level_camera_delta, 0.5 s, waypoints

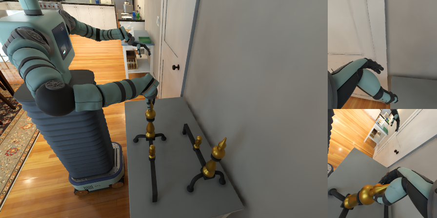R -39 474 588, 0 100 -1, 19 1 98, 23, tips 12 21 104, 17 57 105, 4 56 105. L -112 394 1071, 45 76 -46, -72 0 -69, 69, tips 13 1 104, 18 -81 106, 3 -80 106. Base. Camera 1552, 4 64 77, 100 -6 0

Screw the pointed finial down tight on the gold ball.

R501500500500613499486t502515496i500491497m500494498 L500500500500500500501t500500500i500499500m500500500
